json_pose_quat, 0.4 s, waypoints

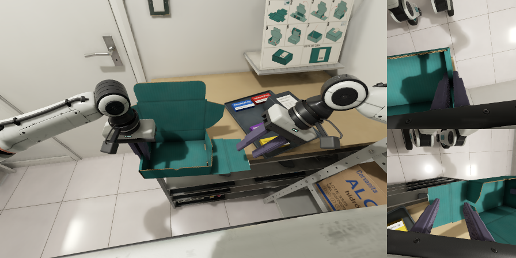R 355 -220 937, 6 46 -89, 26 85 46, 56. L 408 125 888, 0 0 -100, 7 100 0, 9. Base. Head -8 52. Camera 144 -11 1352, 61 -9 -79, -14 -99 0
{"right": {"position": [0.355, -0.220, 0.937], "rotation": [0.001, -0.133, -0.962, -0.239], "gripper": 0.056}, "left": {"position": [0.408, 0.125, 0.888], "rotation": [0.002, -0.037, -0.999, 0.001], "gripper": 0.009}, "base": [0.000, 0.000, 0.000], "head": [-0.139, 0.909]}

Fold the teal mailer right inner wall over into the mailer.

{"right": {"position": [0.335, -0.283, 0.896], "rotation": [-0.010, -0.036, -0.962, -0.271]}, "left": {"position": [0.408, 0.125, 0.883], "rotation": [0.001, -0.037, -0.999, 0.001], "gripper": 0.000}, "head": [-0.142, 0.908]}
